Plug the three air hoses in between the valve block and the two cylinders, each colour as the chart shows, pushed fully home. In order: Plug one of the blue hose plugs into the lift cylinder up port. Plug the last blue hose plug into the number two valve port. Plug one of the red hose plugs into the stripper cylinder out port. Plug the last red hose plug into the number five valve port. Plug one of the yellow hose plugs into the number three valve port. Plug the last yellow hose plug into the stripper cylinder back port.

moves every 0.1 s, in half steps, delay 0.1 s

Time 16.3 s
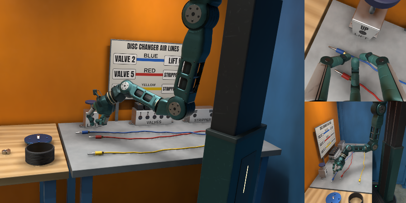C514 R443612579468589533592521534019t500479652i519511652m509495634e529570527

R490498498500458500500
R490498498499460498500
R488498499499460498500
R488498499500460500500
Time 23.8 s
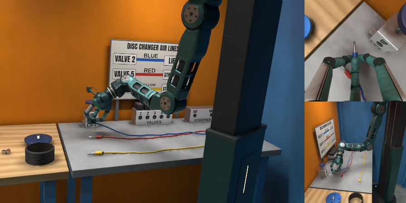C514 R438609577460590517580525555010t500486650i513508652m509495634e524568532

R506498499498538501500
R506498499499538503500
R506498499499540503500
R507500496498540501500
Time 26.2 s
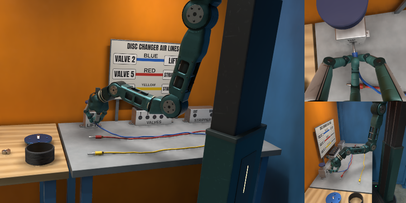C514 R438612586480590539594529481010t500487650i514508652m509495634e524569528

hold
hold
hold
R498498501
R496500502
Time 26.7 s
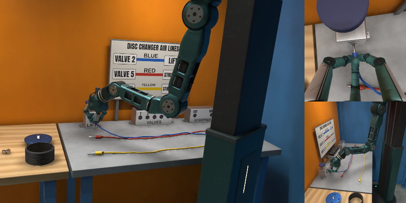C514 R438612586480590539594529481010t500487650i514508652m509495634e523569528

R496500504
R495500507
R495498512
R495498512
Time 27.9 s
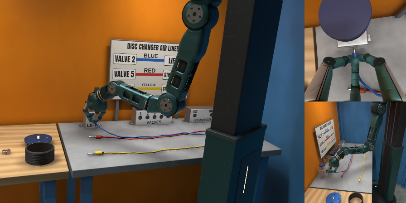C514 R437612589480590538594529481010t500487650i513508652m509495634e521568530

Rt500490500i508505499
Rt500493500i509505499
Rt500498501i501501500
Rt500501502i498499501
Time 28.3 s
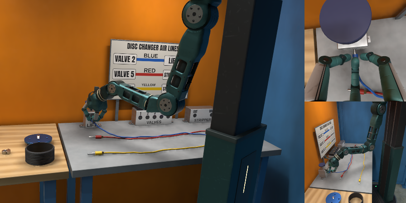C514 R437611590480590539594529481023t500478650i522513651m509495634e521568530

hold
hold
Rt500500501
hold
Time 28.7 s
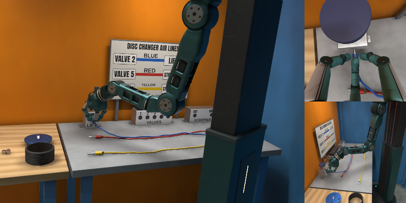C514 R437611590480590539594529481020t500479652i520511652m509495634e521568530

hold
hold
R504502487
R507506474
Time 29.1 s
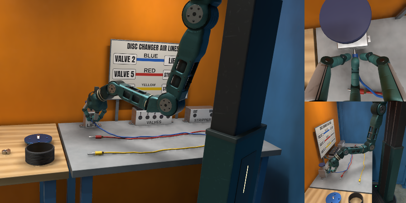C514 R437611589480590539594529481020t500479652i519511652m509495634e521568529

R508506471
R507504479
R505504488
R504502494
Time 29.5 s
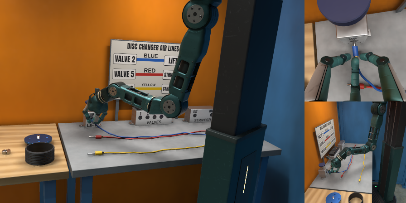C514 R439613584480590539594529481020t500479652i519511652m509495634e524569527

hold
hold
hold
Rt500511500i491495501
hold
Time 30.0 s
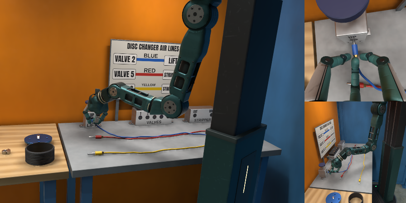C514 R439613584480590539594529481018t500480653i518511653m509495634e524569527

Ri491495500
hold
Rt500502500i493496498
Rt500504499i490494496
Rt500505498i487493494
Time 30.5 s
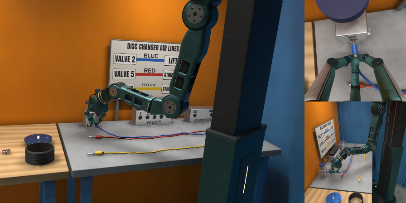C514 R439613584480590539594529481007t500488653i511507654m509495634e524569527

Rt500506497i486492492
Rt500507497i485491491
Rt500508496i484491490
hold
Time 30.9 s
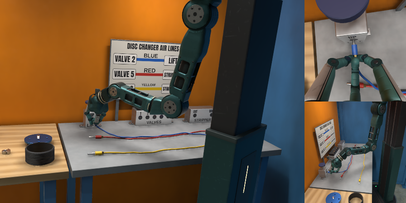C514 R439613584480590539594529481006t500489653i510506654m509495634e524569527

hold
R497498504
R496498509
R496496513
R495496516t500501500i498499499
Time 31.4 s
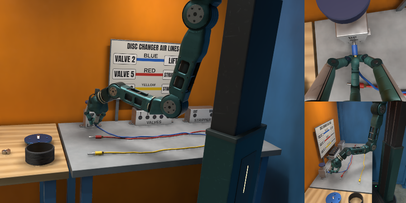C514 R438613584480590538594529481006t500489653i510506653m509495634e524569528

R494496519i497498498
R491498522t500502499i496498496
R490498525i494496496
R490496525t500503498i492495495
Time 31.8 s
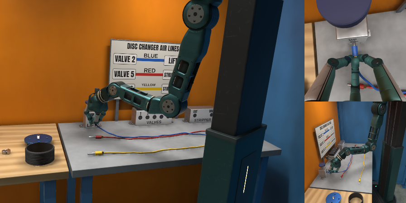C514 R438613586481591538594528481007t500489653i511507653m509495634e522568529

R488494526i489494495
R488494530
R488494533
R488496533
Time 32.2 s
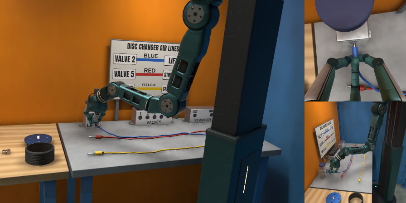C514 R437613587481591538594528481006t500490652i511506653m510494634e521568530

R490496525
R494492519
R496494511
R499494503
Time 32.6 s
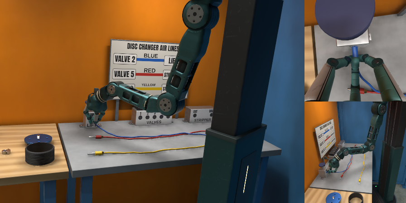C514 R437613588481591537594528480006t500490652i511506653m510494634e521568530

R501496497
R504496494
R504496491
R503498492t500502500i497498499
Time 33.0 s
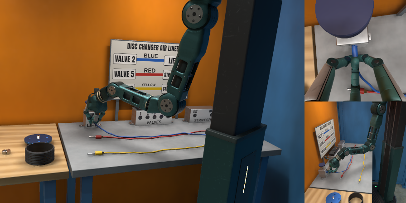C514 R437613588480590539594529481007t500488653i510506653m510494634e522568529

R501498493t500504500i496497499
Rt500507499i494497498
Rt500508497i492495496
Rt500508496i490494495
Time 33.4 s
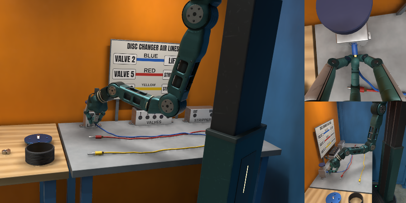C514 R437612587480590539594529481007t500489654i511506654m510494634e522569529

R502500499t500493498i502501498
Rt500489498i509505500
Rt500489497i509505499
Rt500486500i510506500
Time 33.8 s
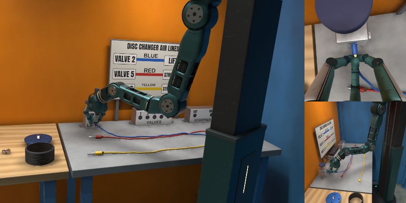C514 R437613587480590539594529481014t500483652i514508653m510494634e523569528

R500500500t500494501i504502500
Rt500499502i501500500
Rt500504501
Ri498499500
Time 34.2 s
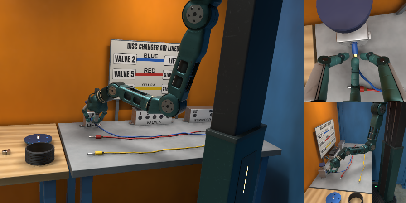C514 R437613587480590539594529481023t500475653i520512653m510494634e523569528

hold
Rt500501500
hold
hold
R508482494499502498500
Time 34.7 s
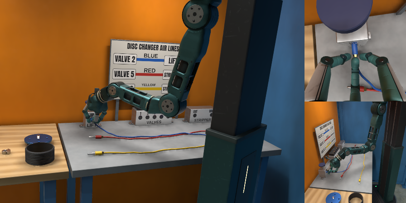C514 R437612587480590539594529481020t500478653i519511653m510494634e523569528

R524466490499504498500
R555466494500508496500
R588478505500514491500
R604490515499520489500
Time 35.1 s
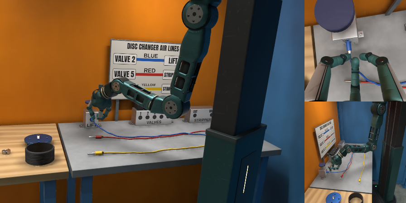C514 R448607586485591539593526476020t500478653i519511653m510494634e528570525

R608496519499524489500
R608500519499526489500
R607500517497526490500
R606500518498528492500
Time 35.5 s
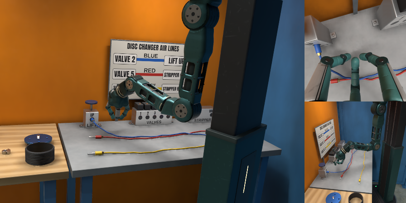C514 R470606590498592540589520460020t500478653i519511653m510494634e538570520

R607500520498530492500
R607500520499532494500
R607502517499532494500
R607502517497534495500
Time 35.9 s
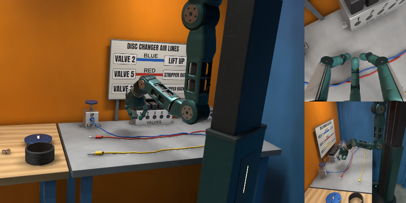C514 R492606594510592537579516441020t500478653i519511653m510494634e543570514

R607502517497534495500
R607500517498536496500
R608502515500536496500
R608502515501538497500
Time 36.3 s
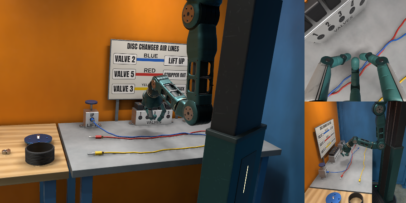C514 R515606597520593532562513423020t500478653i519511653m510494634e544569508

R608502515501538497500
R608500515499538498500
R608502515501538497500
R608502515502536499500
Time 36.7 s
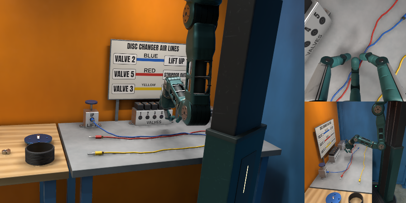C514 R537607600528593525540513409020t500478653i519511653m510494634e541569506

R609502512504536498500
R610500509504538498500
R610500509503538496500
R610500509504536498500
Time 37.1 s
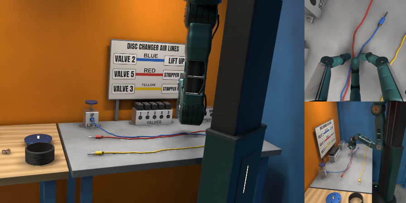C514 R560607601534592518515514402020t500478653i519511653m510494634e537570509

R610500509504534498500
R610502505504534496500
R607502504504534496500
R590504501504528496500
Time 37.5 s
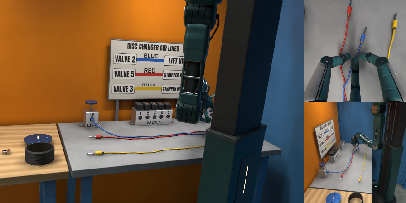C514 R582608602538592512491517402020t500478653i519511653m510494634e537570517

R571506502503520496500
R543512501501514497500
R526514503502508499500
R512512501502504499500
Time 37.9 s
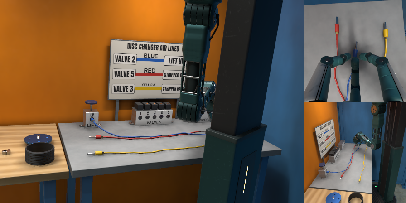C514 R593610602540591509480518404020t500478653i519511653m510494634e539570521

R507506501
hold
hold
hold
R501524502
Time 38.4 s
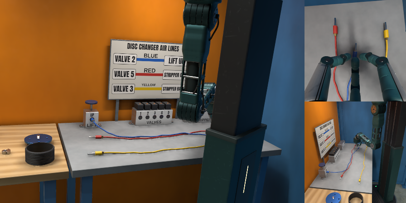C514 R593611602541591509480519404020t500478653i519511653m510494634e539570521

R501548502
R500550500
R498534501
R498522501
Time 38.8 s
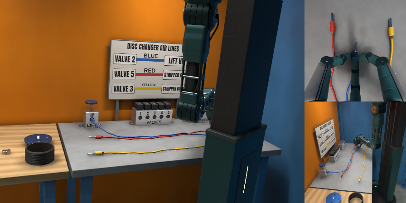C514 R594618603541591509480519404020t500478653i519511653m510494634e538570521

R500514500
R500508500
R500504500
hold
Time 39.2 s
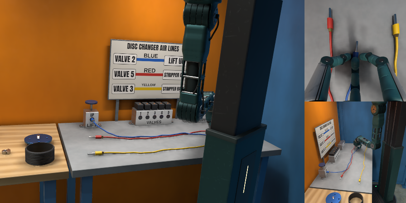C514 R594621603541591509480519404020t500478653i519511653m510494634e538570521

hold
Rt500508500i494496500
hold
Rt500508500
Rt500508499i496498499
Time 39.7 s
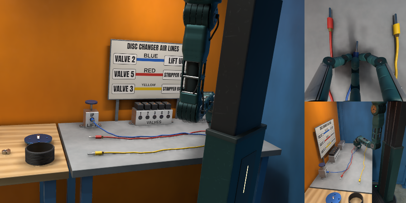C514 R594621603541591509480519404013t500484653i515509653m510494634e538570521

Rt500509498i495497498
Rt500510496i492496497
Rt500509495i490494495
Rt500507493i488493493
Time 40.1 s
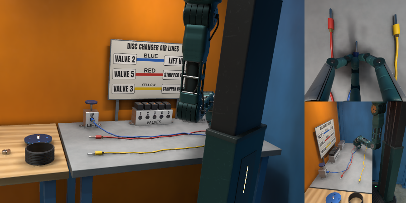C514 R594621603541591510480519404011t500487654i515509654m510494634e538570521

Rt500505493i486492492
Rt500504493i485491491
Rt500505495i484491490
Rt500506498i483490490
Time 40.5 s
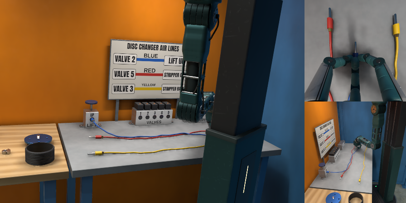C514 R594621603541591509480519404011t500485650i513507652m510494634e538570521

hold
hold
hold
hold
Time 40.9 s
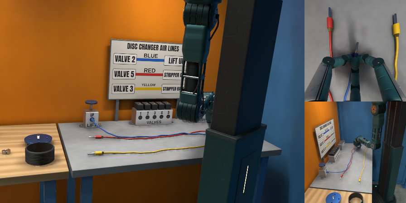C514 R594621603541591509480519404011t500483652i510506651m510494634e538570521

hold
hold
R500498500
hold
R500496500
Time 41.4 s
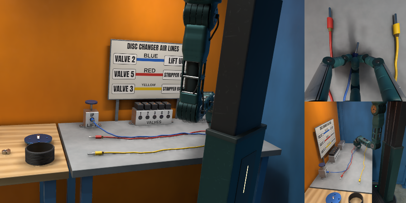C514 R594621603541591509480519404011t500482652i510506651m510494634e538570521

R500496500
R500494500
R500494500
R500490500
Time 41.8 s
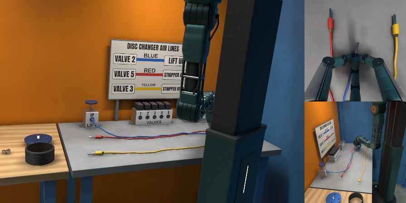C514 R594620603541591509480519404011t500482652i510506651m510494634e538570521

R500486500
R500480500
R500472500
R496464500500498500500
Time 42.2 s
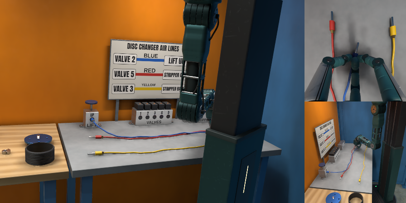C514 R593617603541591509480519404011t500482652i510506651m510494634e538570521

R481462498500490500500
R463468498500480500500
R447480498500470500500
R436490498500464500500
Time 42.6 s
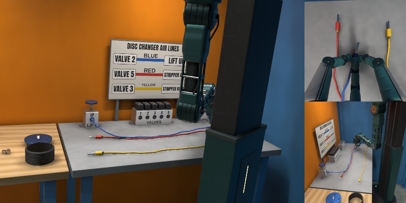C514 R589610603540591513489519402011t500482652i510506651m510494634e537570517

R432498498500462500500
R432500498501460502500
R432500498499460503500
R432500498499460503500
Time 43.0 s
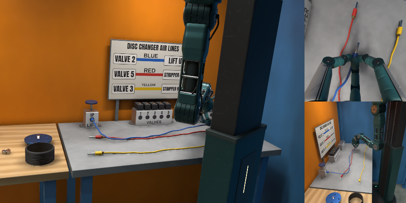C514 R575609602535591524516519403011t500482652i510506651m510494634e534570510

R432498498501462502500
R435498499501462502500
R435498499499460503500
R433498500499460503500
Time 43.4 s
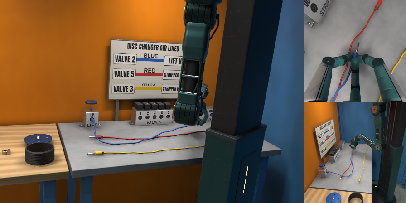C514 R561609602527591532542519411011t500482652i510506651m510494634e534569506

R433500500499460503500
R433500500501460502500
R436498501501462502500
R436498501499462503500
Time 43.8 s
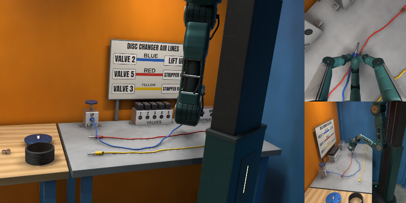C514 R547609603516591538565519426011t500482652i510506651m510494634e535569504

R434498502499460503500
R434500502498460501500
R434500502498460501500
R435498504499462503500
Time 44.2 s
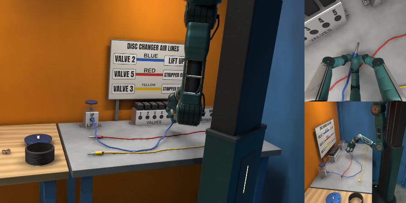C514 R533608603505591540583519447011t500482652i510506651m510494634e536569506

R435498504499462503500
R435498504499460503500
R435498504498460501500
R436500506498462501500
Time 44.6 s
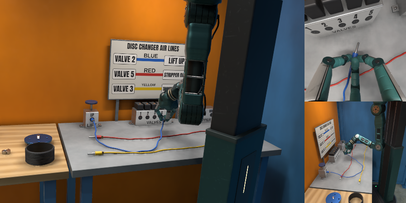C514 R519608604493591540594520471011t500482652i510506651m510494634e538570512

R445506512501470502500
R458512519499478503500
R472516521498488501500
R483514520500494500500
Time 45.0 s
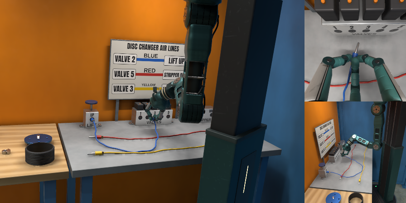C514 R508610606485592537598520490011t500482652i510506651m510494634e538570519

R493510513
R497504508
hold
hold
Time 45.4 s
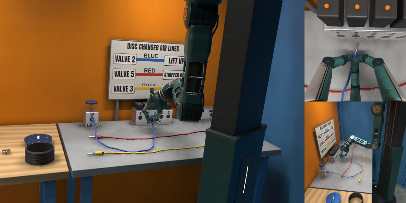C514 R507611609485592537598520491011t500482652i510506651m510494634e538570521

hold
R497500504500496500500
R495500507501490502500
R492500511499488503500
R492500511498488501500
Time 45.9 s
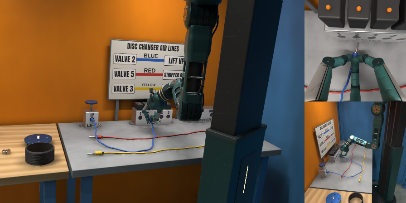C514 R506612609483591537598520496011t500482652i510506651m510494634e538570523

R495500512
R495500512
R496498509
R496498509
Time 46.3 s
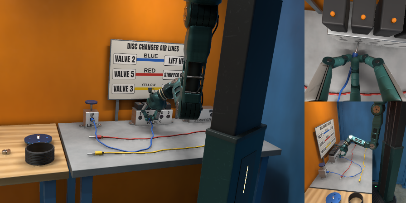C514 R505612612481592535598520500011t500482652i510506651m510494634e537570526

hold
R498500505
hold
hold
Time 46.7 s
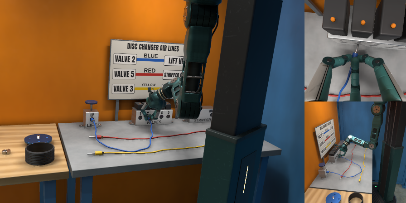C514 R504611613481592535598520500011t500482652i510506651m510494634e537570528

hold
R504500503
R504500504
R505500509
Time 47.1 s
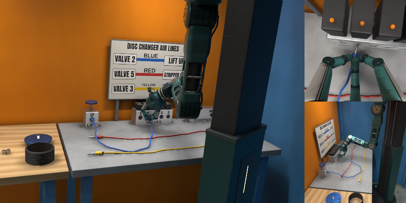C514 R505611613481592535598520500010t500482652i510506651m510494634e537570528

R503500510
R499500512
R497500513
R494498514
